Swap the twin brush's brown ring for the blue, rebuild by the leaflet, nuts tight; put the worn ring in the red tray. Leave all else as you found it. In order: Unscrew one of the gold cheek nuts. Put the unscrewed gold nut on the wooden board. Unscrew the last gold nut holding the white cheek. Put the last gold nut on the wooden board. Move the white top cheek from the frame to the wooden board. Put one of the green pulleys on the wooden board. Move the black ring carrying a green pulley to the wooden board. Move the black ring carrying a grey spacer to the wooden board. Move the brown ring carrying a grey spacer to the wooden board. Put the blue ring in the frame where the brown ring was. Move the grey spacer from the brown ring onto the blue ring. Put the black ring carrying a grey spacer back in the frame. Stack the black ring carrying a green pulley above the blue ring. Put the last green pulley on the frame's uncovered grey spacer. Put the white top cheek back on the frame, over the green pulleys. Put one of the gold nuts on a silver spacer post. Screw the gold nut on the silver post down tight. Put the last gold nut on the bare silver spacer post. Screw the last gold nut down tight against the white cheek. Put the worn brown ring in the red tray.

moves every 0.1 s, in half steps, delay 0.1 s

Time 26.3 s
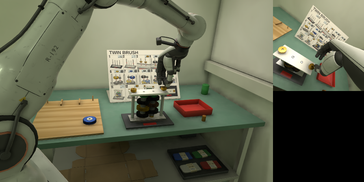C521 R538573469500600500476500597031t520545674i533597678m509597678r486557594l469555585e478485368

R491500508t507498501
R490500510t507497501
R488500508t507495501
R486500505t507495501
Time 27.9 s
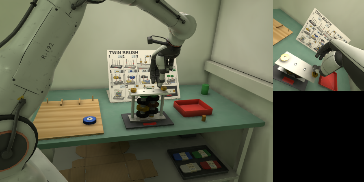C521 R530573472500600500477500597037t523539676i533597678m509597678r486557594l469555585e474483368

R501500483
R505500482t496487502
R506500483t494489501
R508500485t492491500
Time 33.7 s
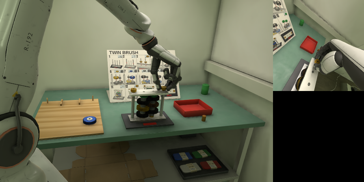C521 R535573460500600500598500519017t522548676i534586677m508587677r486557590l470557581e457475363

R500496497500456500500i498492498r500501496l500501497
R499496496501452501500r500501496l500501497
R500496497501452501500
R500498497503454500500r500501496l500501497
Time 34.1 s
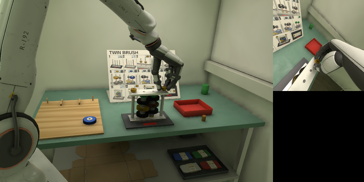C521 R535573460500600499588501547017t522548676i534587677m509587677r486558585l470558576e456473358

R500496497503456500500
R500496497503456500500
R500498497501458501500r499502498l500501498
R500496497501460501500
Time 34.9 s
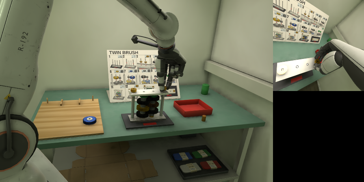C521 R536573460501600499541501591017t522548676i533586678m509587677r486560580l469560572e461474356

R501496499501452501500
R501496499501452501500
R500496497500452503500
R500496497500452503500
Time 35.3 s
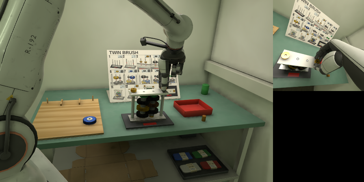C521 R536573460501600500507500600017t522548676i533586678m509586677r485560580l469560572e467476358

R500498497500450503500
R499500499500452503500
R499500499500452503500
R500500497500452503500
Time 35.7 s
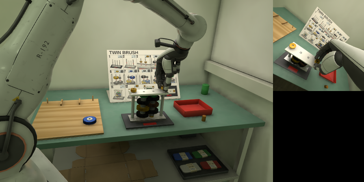C521 R536573460501600500470500596017t522548676i533586678m509587677r485560580l469560572e475482363

R499500499499450501500
R499500499497452503500
R499500499497452503500
R499500499497462503500
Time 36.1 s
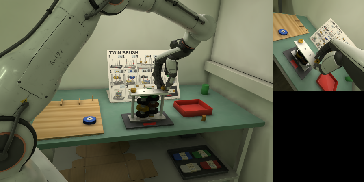C521 R536573460501600501438500578017t522548676i533586678m509587677r485560580l469560572e484490370

hold
R499498499499496501500
hold
hold
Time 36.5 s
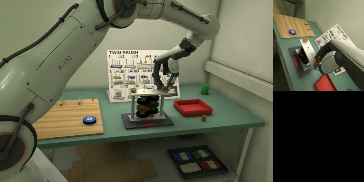C521 R536573460501600500425500566017t522548676i533586678m509587677r485560580l469560572e487495374

hold
hold
R499496499
R499492499
R499490499
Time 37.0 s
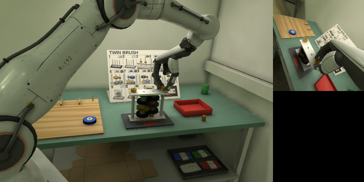C521 R536573460500600500425500566017t522548676i533586678m509587677r485560580l469560572e488495374

R499490499
R499490499
R499488496
R499490496
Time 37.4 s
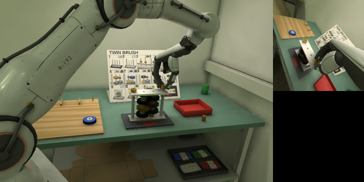C521 R536571460500600500425500566017t522548676i533586678m509587677r485560580l469560572e487495374

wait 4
R499498499
hold
hold
R499492499
R494482497
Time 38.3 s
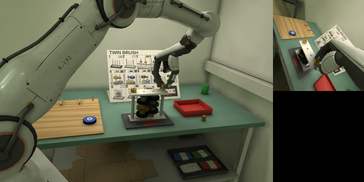C521 R536570460500600500425500566017t522548676i533586678m509587677r485560580l469560572e487495374

R475468496
R451460497500502500500
R421468497t500516495i499491497r500501499
R401486497500504500500
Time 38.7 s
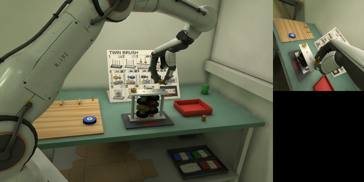C521 R531565460500600500426500567017t522548676i533586678m509587677r485560580l469560572e483490372

R394502498
R393508496501502501500
R393514496501504501500
R393516496
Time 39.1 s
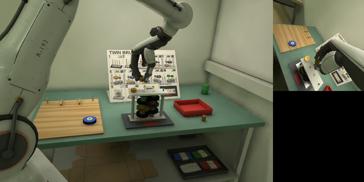C521 R509565460501600500427501569017t521548676i534586677m509587677r486561579l469560572e469479365

R395520497500502503500
R395522497500504503500
R395522497
R393524496501502501500t502516495i498491497
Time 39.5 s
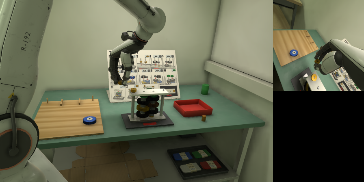C521 R486570460500600499430501571017t521548676i534586677m509587677r486561579l469560572e457473358

R397526498501504501500
R395526497501504501500
R397526495
R400526495503502500500
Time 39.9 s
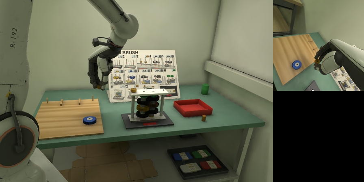C521 R462576459501600499431501573017t521548676i534586677m509587677r486561579l469560572e449470353

R398528497501504501500
R397528498503504503500
R397530498503504503500
R398530497
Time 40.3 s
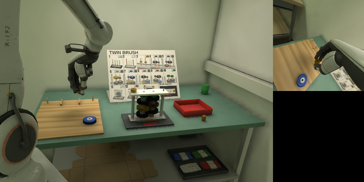C521 R440582459501600499433501575017t521548676i534586677m509587677r486561579l469560572e444469350

R398532497501502501500
R401534497501504501500
R400540498
R404546497503502503500
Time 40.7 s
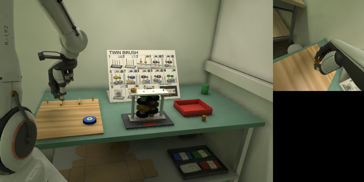C521 R418590459501600498435502576017t521548676i534586677m509587677r486561579l469560572e440469350

R425554499504502502500
R445560500503502503500
R470550500
R492532500
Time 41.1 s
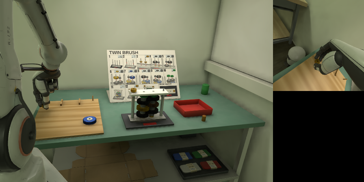C521 R401602458501600499437502577017t521548676i534586677m509587677r486561579l469560572e435471358

R501514499
R503502500
hold
hold
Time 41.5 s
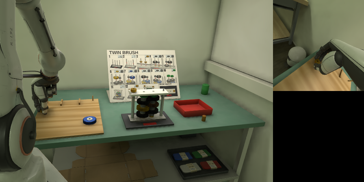C521 R400607458500600499437501577017t521548676i534586677m509587677r486561579l469560572e435472361

Rt503516495
hold
hold
hold
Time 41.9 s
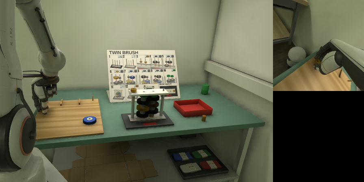C521 R400607458500600500437500577017t522548676i534586677m509587677r486561579l469560572e435472361

hold
R501502499
R501506499
R501510499
R501510499
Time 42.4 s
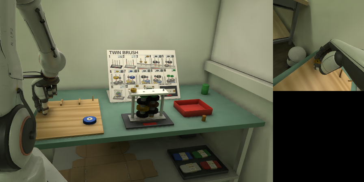C521 R400608458500600500437500577017t522548676i534586677m509587677r486561579l469560572e435472361

R501510499
R501498499
hold
hold
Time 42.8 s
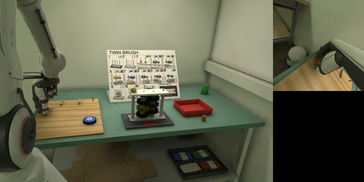C521 R400608459500600499437501577017t522548676i534586677m509587677r486561579l469560572e435473362

hold
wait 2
Rt501510497i498494498m500495498
Rt500502500i500499500m500499500
R500496497t500499500i500501500m500501500
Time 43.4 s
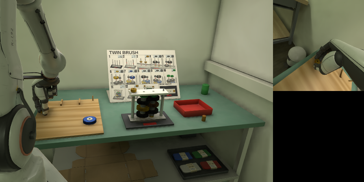C521 R400608459500600500437500577018t522548676i534586677m509587677r486561579l469560572e435473362

Rt500499500i500501500m500502500
R500498500t500498500i500502500m500502500
Rt500498500i500503500m500503500
Rt500494500i500506500m500506500r500498503l501498503
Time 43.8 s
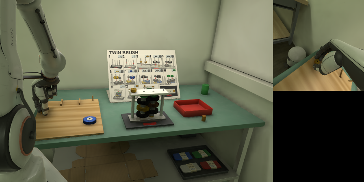C521 R400608459500600500437500577022t522545676i534589678m509589678r486561579l469560572e435473362

Rt500494500r500498505l500499505
Rt499495500i500504500r500496507l500498504
R500496497r500498508l501498507
R500480497t499497500i500503500m500502500r500500506l501499505
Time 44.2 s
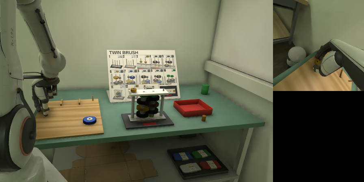C521 R400608459500600500437500577034t522539676i534594678m509595678r486557585l468558576e435473362

R504460499m500502500r500500506
R524444499501504499500r500500503l500500502
R550432500500508500500r500500503l500500502
R575434501500510500500r500500502
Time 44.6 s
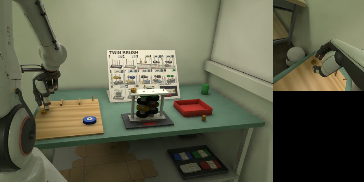C521 R403599459500600501438500579039t521537676i534597678m509597678r486557592l469557582e436471356

R593444503499512499500l501499502
R600452502497514500500
R606454502497514500500
R607454504499514499500
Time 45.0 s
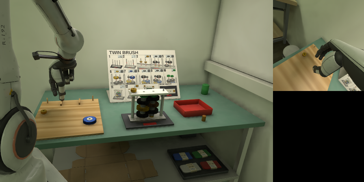C521 R423587459499600501446499584039t521536676i534597678m509597678r486557594l470556584e440468347

R605454503499514499500
R607456504497514497500
R607458504497514497500
R609458502499516499500
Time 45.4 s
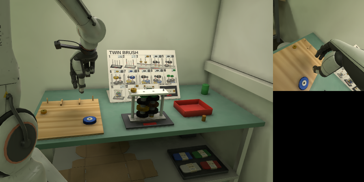C521 R445577461499600500455499589039t521536676i534597678m509597678r486557594l470556584e442468343

R609458502500516497500
R612462502500514497500
R609466502499514499500
R612472502499516499500
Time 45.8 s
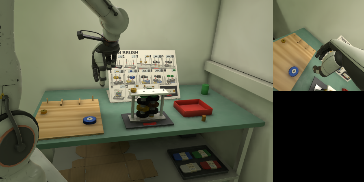C521 R469569461499600501465499594039t521536676i534597678m509597678r486557594l470556584e444468343

R610480504499516499500
R593500503499512499500
R569518501500510497500
R538518500
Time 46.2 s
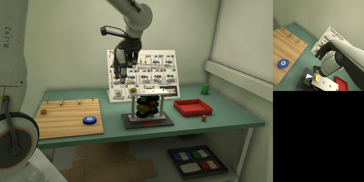C521 R490567462499600500475500597039t521536676i534597678m509597678r486557594l470556584e450470348

R513506499500502497500
hold
hold
hold
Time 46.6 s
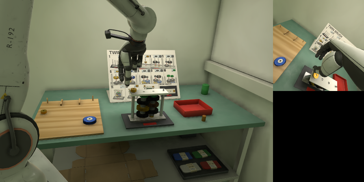C521 R493568463500600500477500597039t521536676i534597678m509597678r486557594l470556584e452470350

hold
R500500497
R500504497
R503508497
R503510497
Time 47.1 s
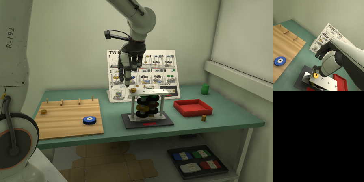C521 R493569462500600500477500597039t521536676i534597678m509597678r486557594l470556584e452470350

R502510496
R500510497
R500510497
R502510496
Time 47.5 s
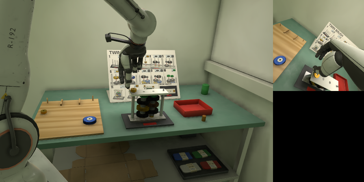C521 R494571462500600500477500597039t521536676i534597678m509597678r486557594l470556584e453470351

R506506492
R507502490
R507498490
R507498490
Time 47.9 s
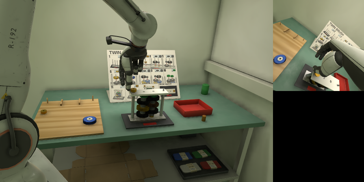C521 R495573461500600500477500597038t522537676i534597678m509597678r486557594l470556584e453471351

R509500489t499497501
R510500488t498495501
R512500486
R512500486t495491502
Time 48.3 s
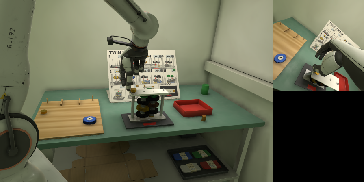C521 R496573460500600500477500597034t525542675i534597678m509597678r486557594l470556584e453470351

R512500486t493489502
R513500488t491489502
R515500489t490490501
R516500491t489493500
